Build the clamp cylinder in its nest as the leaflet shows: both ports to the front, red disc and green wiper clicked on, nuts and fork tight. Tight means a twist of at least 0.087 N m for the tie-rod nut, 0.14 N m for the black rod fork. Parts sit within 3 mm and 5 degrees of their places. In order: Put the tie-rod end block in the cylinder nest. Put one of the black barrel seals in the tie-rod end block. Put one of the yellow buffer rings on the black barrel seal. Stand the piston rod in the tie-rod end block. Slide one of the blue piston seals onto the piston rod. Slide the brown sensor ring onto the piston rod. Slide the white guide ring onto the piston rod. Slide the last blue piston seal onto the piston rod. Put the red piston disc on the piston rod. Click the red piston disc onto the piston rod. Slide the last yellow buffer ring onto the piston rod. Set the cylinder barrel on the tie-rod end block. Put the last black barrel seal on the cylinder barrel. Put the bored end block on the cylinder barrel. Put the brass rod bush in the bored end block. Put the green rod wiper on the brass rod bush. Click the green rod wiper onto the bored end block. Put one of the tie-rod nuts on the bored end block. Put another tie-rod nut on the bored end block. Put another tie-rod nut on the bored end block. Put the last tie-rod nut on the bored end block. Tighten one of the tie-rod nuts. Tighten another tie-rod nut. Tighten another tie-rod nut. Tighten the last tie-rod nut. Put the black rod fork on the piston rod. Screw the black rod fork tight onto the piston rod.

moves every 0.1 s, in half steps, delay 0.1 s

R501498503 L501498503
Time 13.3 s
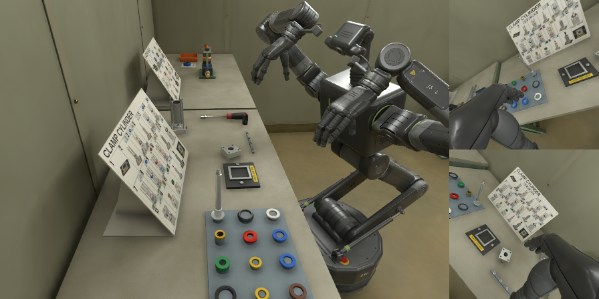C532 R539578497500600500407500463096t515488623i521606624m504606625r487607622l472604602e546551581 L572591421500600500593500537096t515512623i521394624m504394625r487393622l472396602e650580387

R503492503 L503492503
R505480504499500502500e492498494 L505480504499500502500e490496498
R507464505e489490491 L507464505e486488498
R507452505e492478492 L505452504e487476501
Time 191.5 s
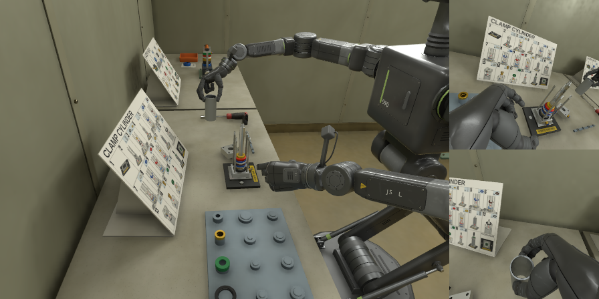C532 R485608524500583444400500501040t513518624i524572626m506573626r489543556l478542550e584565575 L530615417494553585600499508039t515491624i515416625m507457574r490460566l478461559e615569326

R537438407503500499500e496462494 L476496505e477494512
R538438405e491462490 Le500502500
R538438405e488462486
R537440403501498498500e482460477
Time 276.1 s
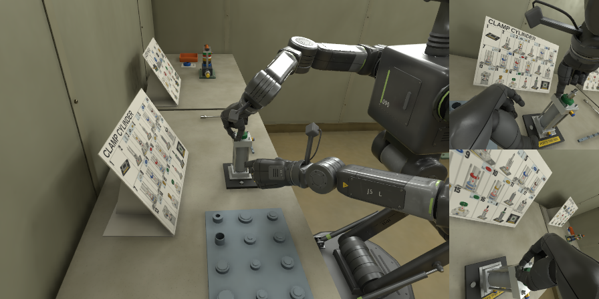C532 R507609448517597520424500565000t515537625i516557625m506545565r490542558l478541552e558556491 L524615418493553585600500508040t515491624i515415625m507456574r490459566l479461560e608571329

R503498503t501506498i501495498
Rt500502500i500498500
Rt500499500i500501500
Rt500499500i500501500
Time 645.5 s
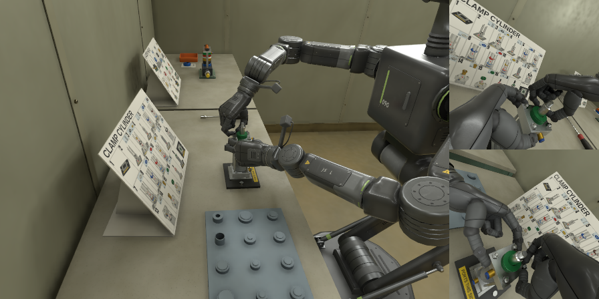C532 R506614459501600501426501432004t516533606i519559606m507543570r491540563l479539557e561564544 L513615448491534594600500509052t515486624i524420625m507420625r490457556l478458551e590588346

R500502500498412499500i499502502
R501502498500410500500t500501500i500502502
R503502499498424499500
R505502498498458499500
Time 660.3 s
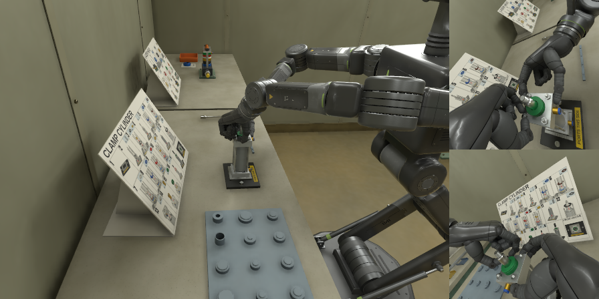C532 R511614460508534406400500492052t515512624i524579626m507579625r490543556l478542551e577577567 L507614448501600500572500431002t518465605i518439608m507457568r490460561l478460555e572547372

Rt503536491i498480496m499481495 L503500497500424500500i499497502e502452542
L503500497499426502500t499500501i500500501m500500506r500500505l501501505e495480537
L502500496497446501500t499496501i500505500
L501500498498472499500i501505500
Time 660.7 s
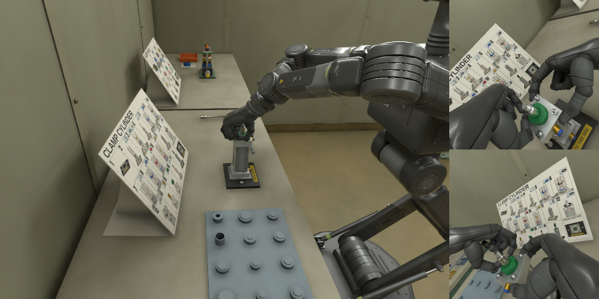C532 R511614460508534406400500492052t515512624i524579626m507579625r490543556l478542551e577577567 L507614448500600501597500474002t518465605i518439608m507457571r490460564l479460557e573536379

L503500499498496499500t500497501i501505500
L503500499500508500500t500501499i500501499
L503502499500530500500t500498498i500503498m500500499r500500498l500500499
L503502499500552500500t500497498i500504498m500500498l500500498
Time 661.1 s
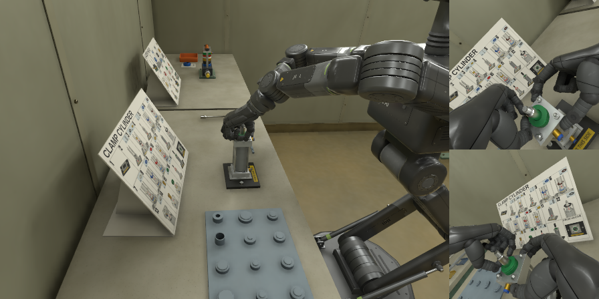C532 R511614460508534406400500492052t515512624i524579626m507579625r490543556l478542551e577577567 L507614448500600500597500476000t518464606i518442608m507457574r490460566l479461560e573536380

L503500499500566500500m500500497r500500497
L503500499501570498500r500499498l500500498
L502500501501572498500i501504498
L502502501500574500500m500500499
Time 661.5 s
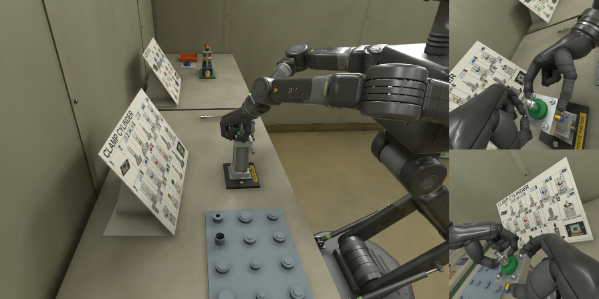C532 R512614460508534406400500492052t515512624i524578626m507579625r490543556l478542551e577577567 L507613448501600500578499437000t518463606i518442608m507457571r490460563l479461557e573543373

L504502502502572501500
L504502502502570501500t500498499
L504500500503550499500t500499500i500502500
L504500500501526498500t500501500i500499500
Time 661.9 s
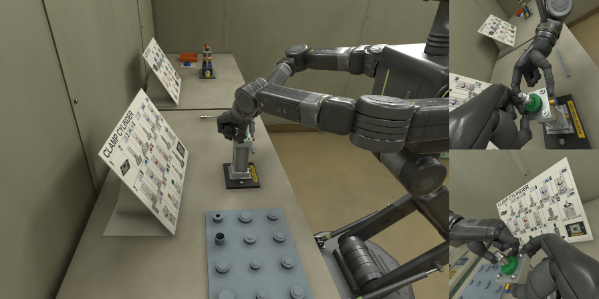C532 R511614460508534406400500492052t515512624i524579626m507579625r490543556l478542551e577577567 L507614448500600500540500408000t518463605i519442608m507457571r490459563l479461557e571557371

L504500500500508500500t500501500m500500501
L505500498500498500500t500502501i500498500
L503500497500474500500t500503501i500498500e507474490
L503500497500446500500t500502500i499498500e511438489
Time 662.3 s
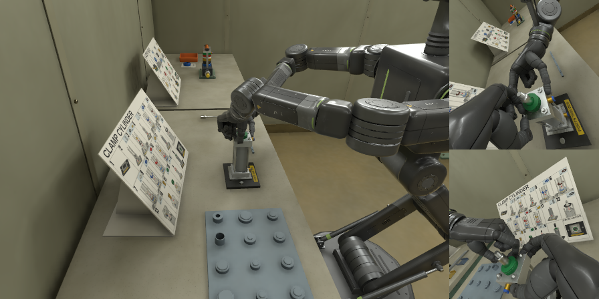C532 R511614460508534406400500492052t515512624i524579626m507579625r490543556l478542551e577577567 L507614448500600500536500407001t518465606i519441607m507457572r490459563l479461557e570560373

L503498497500428500500t500501500i499497501
L503498497500426500500
L503498497500428500500e509420534
L505500498500428500500
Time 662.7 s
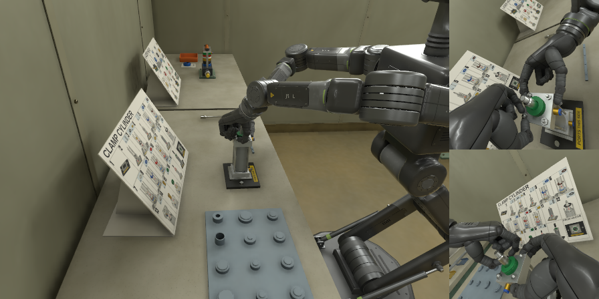C532 R511614460508534406400500492052t515512624i524579626m507579625r490543556l478542551e577577567 L507614448500600500575500434003t518466606i518440607m507457572r490459563l479461557e572545372

L505500498500426500500e501462539
L503498499500428500500i500498502
L501498498502454501500e493502521
hold
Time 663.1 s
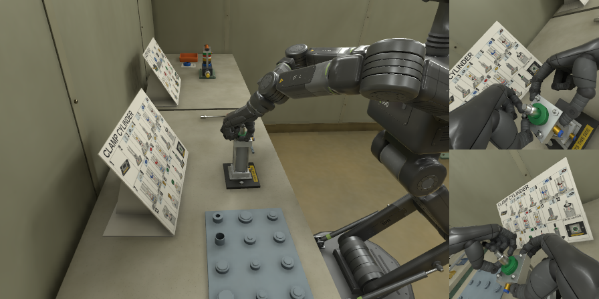C532 R511614460508534406400500492052t515512624i524579626m507579626r490543556l478542551e577577567 L507614448500600500597500476003t518466606i518439608m507457572r490459563l479461557e573536380

Lr500500501l500500501
Li500501499m500500501
hold
hold
L504474495
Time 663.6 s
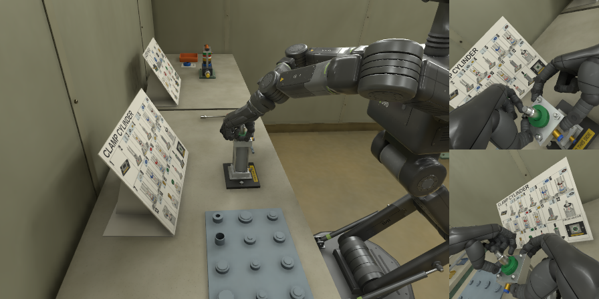C532 R511614460508534406400500492052t515512624i524579626m507579626r490543556l478542551e577577567 L507614448500600500598500480004t518466606i518438608m507457572r490459564l478461558e573536381

L505450489500498500500
L508442486500486500500t500501500r500500501l500500501
L511456485500474500500m500500501
L512472492500466500500r500500502
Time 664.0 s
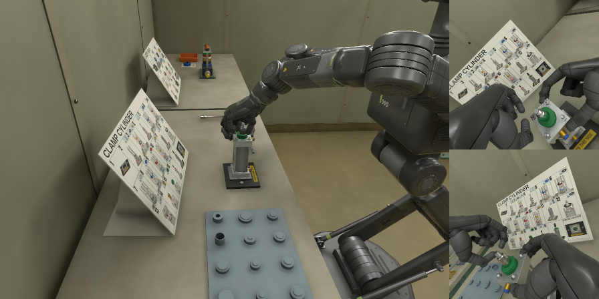C532 R511614460508534406400500492052t515512624i524579626m507579626r490543556l478542551e577577567 L508606446500600501599500486004t518466606i518438608m507457572r490459564l478461558e575532379

L512484498500462500500m499500501l501500501e495500517
L513492501498460499500e487518514
L513496501498460499500m500500501e484522522
L513498501500462500500e489508530
